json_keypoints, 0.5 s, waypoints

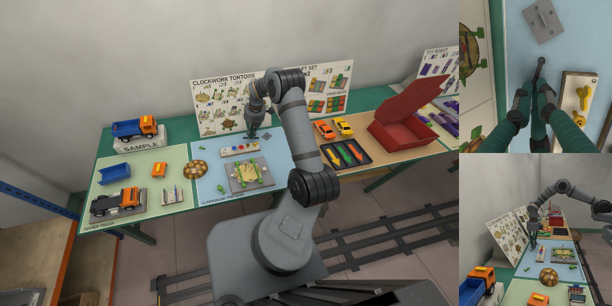R 612 -114 21, 0 0 -100, -70 -71 0, 9. Base. Head -13 54. Camera 11 152 767, 57 -14 -81, -23 -97 0
{"arm": {"points": [611.4, -114.5, 141.2, 621.9, -104.0, 21.2, 601.6, -124.7, 21.1]}, "base": [0.0, 0.0, 0.000], "head": [-0.235, 0.950]}

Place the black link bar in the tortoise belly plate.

{"arm": {"points": [503.1, -75.2, 250.4, 509.3, -67.9, 130.4, 496.9, -83.7, 130.4]}}
